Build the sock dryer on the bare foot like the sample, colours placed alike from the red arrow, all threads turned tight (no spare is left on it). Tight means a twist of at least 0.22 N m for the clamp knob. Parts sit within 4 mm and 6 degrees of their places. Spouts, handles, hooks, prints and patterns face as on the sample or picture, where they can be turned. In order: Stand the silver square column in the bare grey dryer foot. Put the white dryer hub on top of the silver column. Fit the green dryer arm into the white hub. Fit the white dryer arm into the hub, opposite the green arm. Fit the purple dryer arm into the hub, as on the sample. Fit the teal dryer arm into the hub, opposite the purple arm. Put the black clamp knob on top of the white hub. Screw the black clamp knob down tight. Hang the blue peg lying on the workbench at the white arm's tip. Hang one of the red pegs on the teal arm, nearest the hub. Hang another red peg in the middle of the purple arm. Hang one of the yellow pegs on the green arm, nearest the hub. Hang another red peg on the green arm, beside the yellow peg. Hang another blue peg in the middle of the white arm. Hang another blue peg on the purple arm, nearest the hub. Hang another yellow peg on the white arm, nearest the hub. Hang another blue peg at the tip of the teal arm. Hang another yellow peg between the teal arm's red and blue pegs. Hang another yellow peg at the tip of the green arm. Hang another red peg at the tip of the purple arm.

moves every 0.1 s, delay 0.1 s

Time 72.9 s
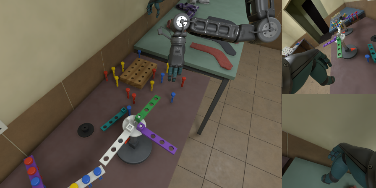C547 R526638572500600500426500568059t515509624i521584625m504584625r488585622e613601615 L541634402504600497510502599033t515477624i524429625m506429626r490460566e633591426

B504505494
B511513483
B519523469
B526533456
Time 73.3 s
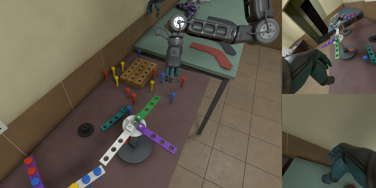C547 R526638571500600500429500571059t515509624i521584625m504584625r488585622e613601610 L533634401504600497514502599033t515477624i524429625m506429626r490460566e626591420

B532542446
B536549437
B537556431
B535560428
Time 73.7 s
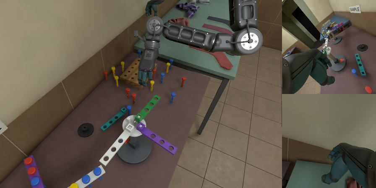C547 R522637562500600500442500581059t515509624i521584625m504584625r488585622e616601586 L500634393503600497531502595033t515477624i524429625m506429626r490460566e596591397

B532562429
B528561431
B524558436
B519551443
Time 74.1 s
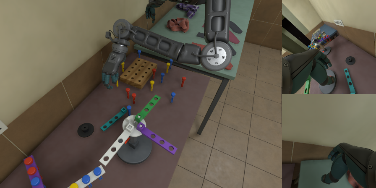C547 R521638550500600500459500591059t515509624i521584625m504584625r488585622e617601556 L467634388503600496548502587033t515477624i524429625m506429626r490460566e562591375

B513543453
B508532465
B504519478
hold
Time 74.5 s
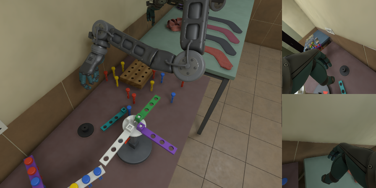C547 R521638543500600500469500595059t515509624i521584625m504584625r488585622e618601539 L451634388502600496558502582033t515477624i524429625m506429626r490460566e543591364

hold
hold
hold
hold
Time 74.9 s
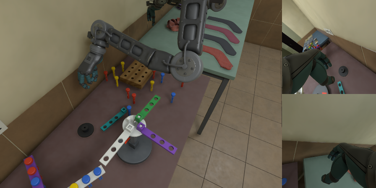C547 R522638544500600500469500595059t515509624i521584625m504584625r488585622e618601539 L451634389502600496558502582033t515477624i524429625m506429626r490460566e543591364

hold
L501499500
L503491499500497500500
L507483498500493500500t500503500i500497500m500497500
L513482496501487500500
